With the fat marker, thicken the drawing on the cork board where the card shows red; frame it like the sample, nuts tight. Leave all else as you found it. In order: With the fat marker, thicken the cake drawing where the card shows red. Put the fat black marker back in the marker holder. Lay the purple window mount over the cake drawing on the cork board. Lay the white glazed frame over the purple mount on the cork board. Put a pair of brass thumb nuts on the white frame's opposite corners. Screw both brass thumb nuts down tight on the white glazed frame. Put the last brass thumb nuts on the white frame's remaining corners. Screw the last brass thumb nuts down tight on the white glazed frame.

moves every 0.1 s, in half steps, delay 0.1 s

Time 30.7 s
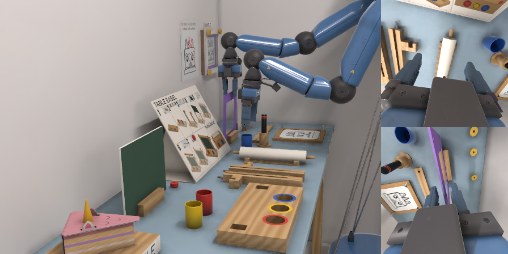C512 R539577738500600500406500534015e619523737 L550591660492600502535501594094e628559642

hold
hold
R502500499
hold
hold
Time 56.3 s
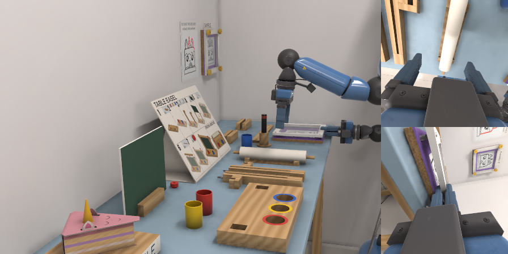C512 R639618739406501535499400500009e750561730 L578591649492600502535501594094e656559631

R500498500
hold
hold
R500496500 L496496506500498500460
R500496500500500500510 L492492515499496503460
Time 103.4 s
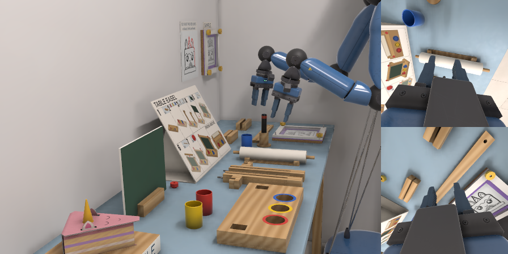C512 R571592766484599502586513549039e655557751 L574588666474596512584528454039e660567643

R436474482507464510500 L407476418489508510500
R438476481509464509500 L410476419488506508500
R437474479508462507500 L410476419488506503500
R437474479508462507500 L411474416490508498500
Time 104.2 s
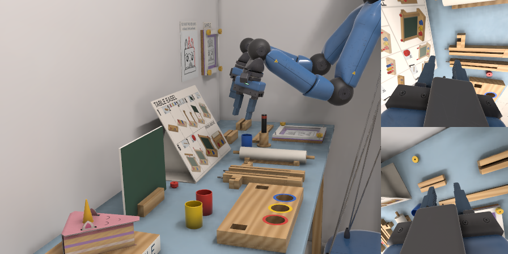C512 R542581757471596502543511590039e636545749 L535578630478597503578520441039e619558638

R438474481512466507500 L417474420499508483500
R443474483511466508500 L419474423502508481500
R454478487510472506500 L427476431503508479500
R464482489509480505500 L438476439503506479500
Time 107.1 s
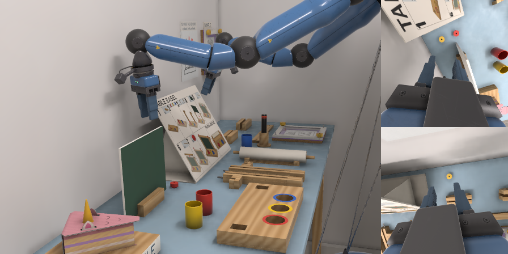C512 R512573735465593512531500595039e609533708 L464570596509599506558500418039e539521596

hold
hold
hold
hold
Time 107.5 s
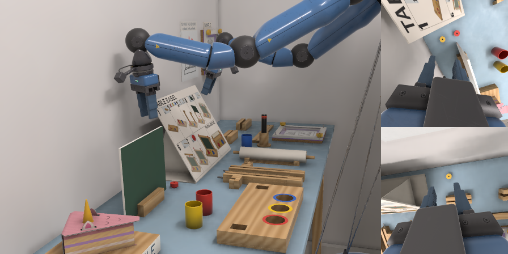C512 R513573737465593512532500595039e609533708 L465569597509599506557500418039e538521596

hold
hold
hold
hold
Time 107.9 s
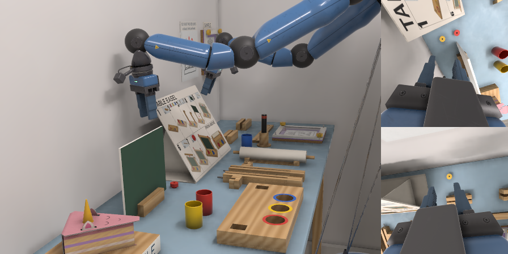C512 R512573736465593512532500595039e609533707 L464570596509599506557500418039e538521596

hold
R502508509 L501512507498504501500
R500516516 L500526513498506501500
R500516518 L500528513498506501500
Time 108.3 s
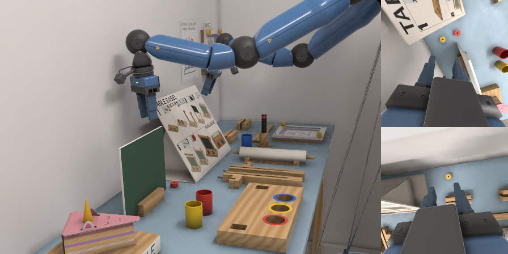C512 R513575738465593512532500595039e609533708 L464572598509599505555500417039e539522597

R500512516500502500500 L499522511500506503500
R502508509 L501512507500504503500
hold
hold
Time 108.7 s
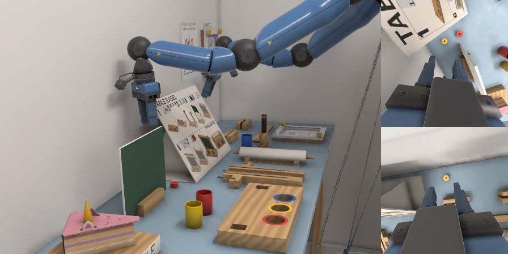C512 R513576740465593512532500595039e609533709 L464576600507600505553500415039e540524598

L500500500
hold
hold
hold
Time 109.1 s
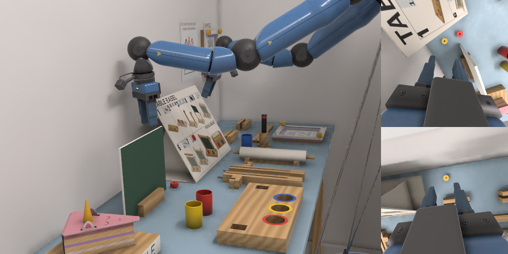C512 R513576740465593512532500595039e609533709 L464576600507600505553500415039e540524598

hold
R500498500
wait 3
R500502500 L500502500
R500512500e500512500 L502510499e500512500
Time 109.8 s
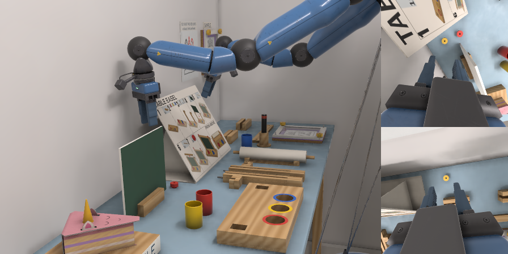C512 R513577740465593512532500595039e609533709 L464576600507600505553500415039e539524598

R500524500e500528500 L502524499e500528500
R501536502e500540500 L500538500e500538500
R500546500e501544502 L498546501e500542500
R500552500e502544499 L500552500e500542500
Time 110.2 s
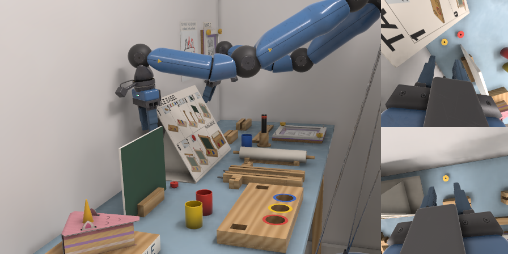C512 R513585740465593512533500595039e609541709 L464584600507600505553500415039e539531598

R500546500e502542499 L503546500e500540500
R502540499e500540500 L502538499e500540500
R502538499e500540500 L500536500e500540500
R500538500e500540500 L500538500e500540500
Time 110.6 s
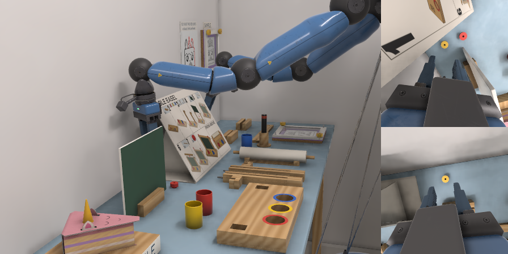C512 R513593740465593512532500595039e609547709 L464593599507600505553500415039e540538598

R500538500e500540500 L500538500e500540500
R500540500e501542502 L500540500e500540500
R501540502e500542500 L500542500e500540500
R501540502e500542500 L500540500e500540500
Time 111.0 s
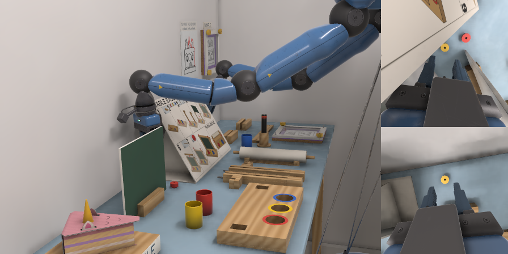C512 R513604740465593512532500595039e609559709 L464603600507600505553500415039e540550598

R500538500e500542500 L500538500e500540500
R502536499e500542500 L502536499e500542500
R502528499e500540500 L502528499e500540500
R500514500e500524500 L501514502e500524500
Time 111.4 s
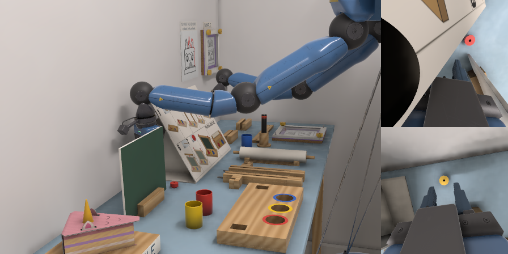C512 R513612740465593512533500595039e609568709 L464611599507600505553500415039e540559598

L501502502
hold
hold
hold
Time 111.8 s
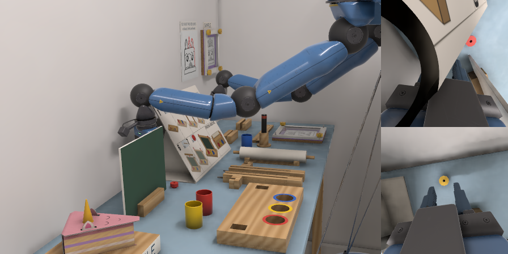C512 R513612740465593512532500595039e609569709 L464611600507600505553500415039e540560598

hold
R497514500 L499516498
R492530499 L500532497
R486542501 L503546500
R481548505 L504556502
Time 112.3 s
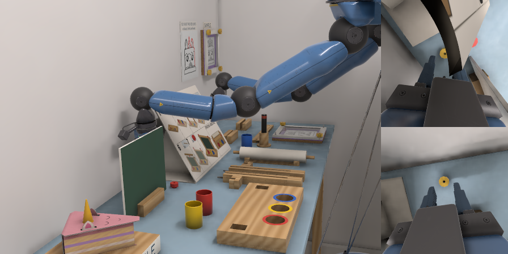C512 R511617740465593512532500595039e608567709 L464616599507600505553500415039e540560598

R485540507 L504548502
R491526505500500500461 L503530500500500500461
R496512501 L503514500
R500504500 L500504500
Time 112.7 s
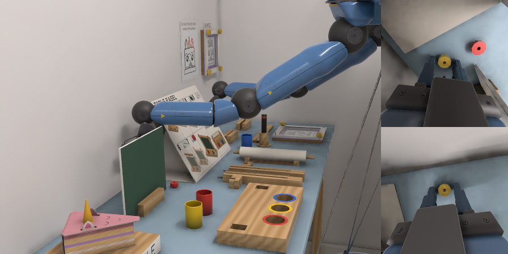C512 R508624741465593512532500595039e605563710 L465625600508600505553500415039e540561598

R500500500
hold
hold
hold
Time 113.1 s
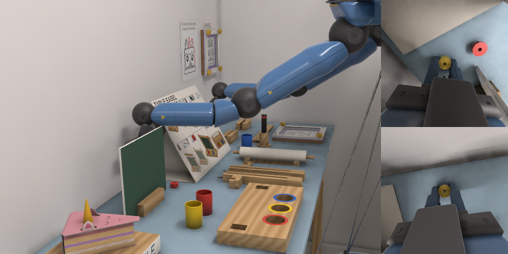C512 R508625741465593512532500595025e605563710 L465626600508600505553500415024e540561598

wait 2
R500496500 L501496502
R500486500e503490500 L501486502e500488500
R500472500e503476500 L500474500e500472500
R502462499e503466500 L502462499e500464500
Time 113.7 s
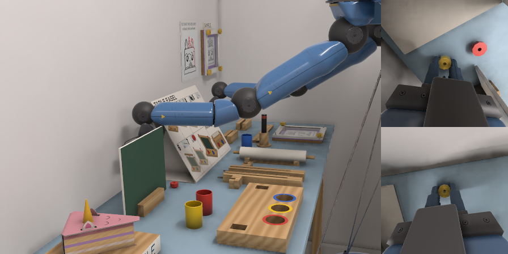C512 R508623741465593512532500595025e605560710 L465624600508600505553500415024e540558598

R503452500e503464500 L502452499e502462499
R503452500e503464500 L502452499e500462500
R500458500e500462500 L500458500e500462500
R500462500e500464500 L500462500e500462500
